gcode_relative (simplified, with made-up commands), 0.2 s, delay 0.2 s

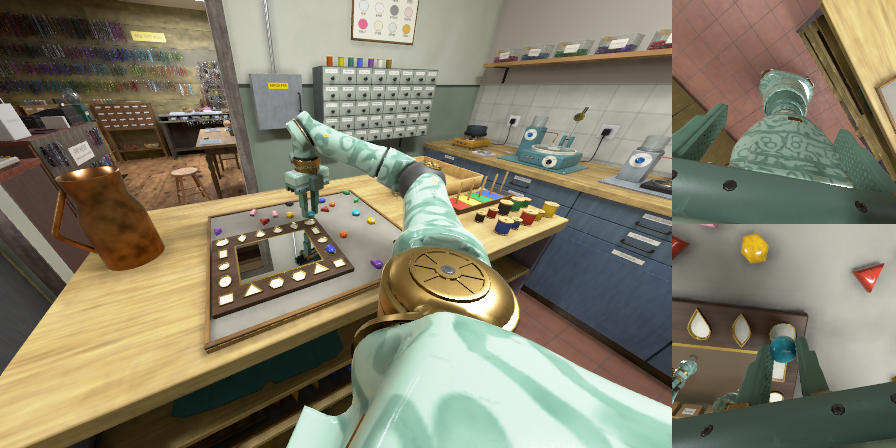R 372 -573 1126, 0 0 -100, -38 -92 0, 24. L 337 90 1392, 0 0 -100, 0 -100 0, 110. Base. Head -68 32. Camera 90 -83 1428, 33 -79 -52, -92 -38 0

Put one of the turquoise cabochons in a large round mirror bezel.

T1 G91 G1 X0.0 Y0.0 Z0.0 A0.0 B0.0 C0.0 S0.0
